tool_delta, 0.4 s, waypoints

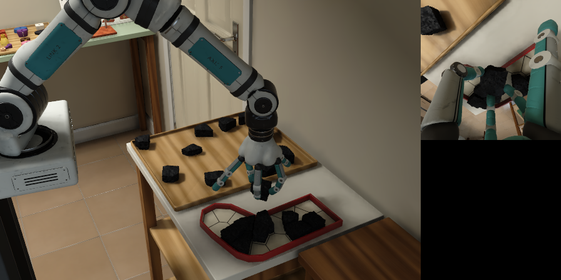R 103 754 998, 0 100 1, 43 1 -90, 53, tips 0 -34 147, 109 -36 133, 20 29 147, -21 28 147, -106 -34 135. Base. Camera 849, -2 52 85, 100 3 0

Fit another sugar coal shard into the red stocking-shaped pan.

R482609499500500578485t500504499i500500500m498496499r502499499l500500500 B500500500
